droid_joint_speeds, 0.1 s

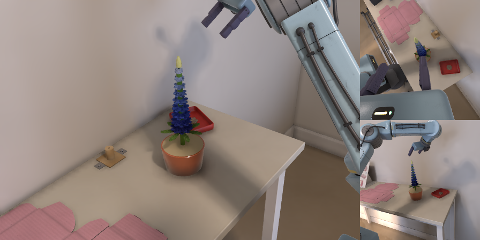R joints 6 39 -55 71 19 142 7, 586 -191 379, 33 69 -64, 91 -41 1, 72. Torso joints 429. Camera 64 521 665, 56 -64 -53, -77 -64 -4

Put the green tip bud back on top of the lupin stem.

done
